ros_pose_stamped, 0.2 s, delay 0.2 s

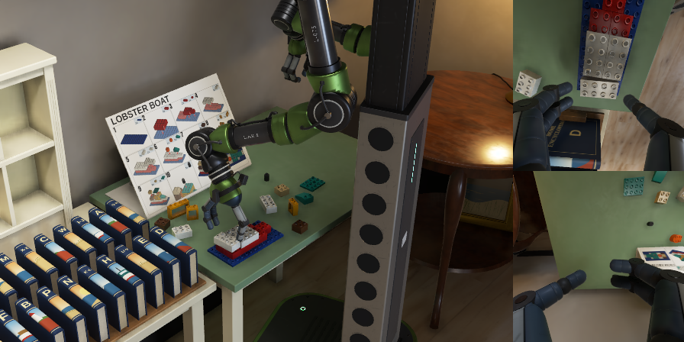R 260 -305 995, 0 0 -100, 26 97 0, 30, tips 0 -24 130, 12 23 131, -12 23 131. L 218 277 821, 0 0 -100, -96 27 0, 73, tips 0 45 145, 12 -45 147, -12 -45 146. Base. Camera -534 1718 1967, 36 -78 -51, -91 -42 1
right_pose: {position: {x: 0.2605, y: -0.3051, z: 0.9953}, orientation: {x: -0.129, y: -0.992, z: 0.002, w: 0.000}}
right_gripper: {position: 0.0298}
right_thumb: {thumb_x: 0.0000, thumb_y: -0.0242, thumb_z: 0.1295}
right_index: {index_x: 0.0115, index_y: 0.0226, index_z: 0.1308}
right_middle: {middle_x: -0.0115, middle_y: 0.0228, middle_z: 0.1306}
left_pose: {position: {x: 0.2177, y: 0.2768, z: 0.8206}, orientation: {x: -0.603, y: 0.798, z: 0.001, w: 0.001}}
left_gripper: {position: 0.0728}
left_thumb: {thumb_x: 0.0000, thumb_y: 0.0451, thumb_z: 0.1450}
left_index: {index_x: 0.0115, index_y: -0.0450, index_z: 0.1466}
left_middle: {middle_x: -0.0115, middle_y: -0.0446, middle_z: 0.1464}
base: {forward: 0.0000, left: 0.0000, turn_left: 0.000}

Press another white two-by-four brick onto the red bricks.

right_pose: {position: {x: 0.2606, y: -0.3050, z: 0.9953}, orientation: {x: -0.129, y: -0.992, z: 0.002, w: 0.001}}
right_gripper: {position: 0.0303}
right_index: {index_x: 0.0115, index_y: 0.0225, index_z: 0.1311}
right_middle: {middle_x: -0.0115, middle_y: 0.0226, middle_z: 0.1305}
left_pose: {position: {x: 0.2171, y: 0.2763, z: 0.7958}, orientation: {x: -0.603, y: 0.798, z: 0.001, w: 0.001}}
left_thumb: {thumb_x: 0.0000, thumb_y: 0.0450, thumb_z: 0.1447}
left_index: {index_x: 0.0115, index_y: -0.0454, index_z: 0.1466}
left_middle: {middle_x: -0.0115, middle_y: -0.0440, middle_z: 0.1462}
base: {forward: 0.0001, left: 0.0000, turn_left: 0.000}
